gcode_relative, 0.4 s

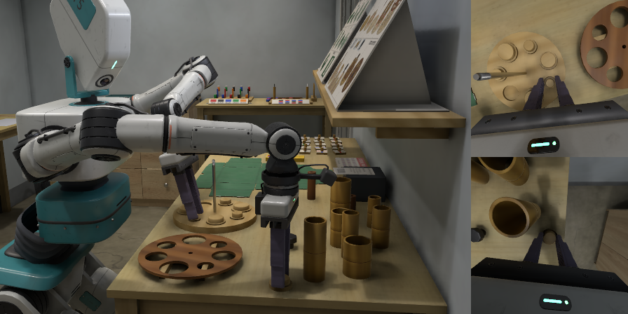R 569 -376 23, 0 0 -100, -17 -98 0, 34. L 351 -71 37, 25 -5 -97, -17 -99 1, 30. Base. Camera 579 -1248 458, -10 97 -23, 99 10 -2

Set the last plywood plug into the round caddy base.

T1 G91 G1 X-0.8 Y0.6 Z1.4 A0.0 B0.0 C0.0 S21.7
T2 G91 G1 X-3.1 Y3.0 Z13.6
